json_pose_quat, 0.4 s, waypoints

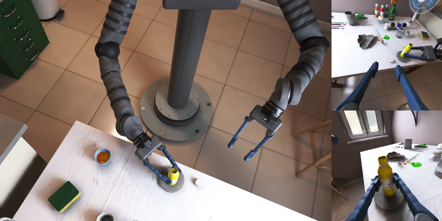R 725 -142 810, 72 64 -25, 67 -75 1, 36. L 680 83 940, 52 -52 -67, -70 -72 2, 52. Camera 1005 -249 1837, -48 8 -88, 6 100 6
{"right": {"position": [0.725, -0.142, 0.810], "rotation": [0.213, -0.738, -0.286, -0.573], "gripper": 0.036}, "left": {"position": [0.680, 0.083, 0.940], "rotation": [0.160, 0.848, -0.341, 0.373], "gripper": 0.052}}

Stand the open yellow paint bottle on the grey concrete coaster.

{"right": {"position": [0.724, -0.142, 0.808], "rotation": [0.212, -0.738, -0.286, -0.573], "gripper": 0.071}}
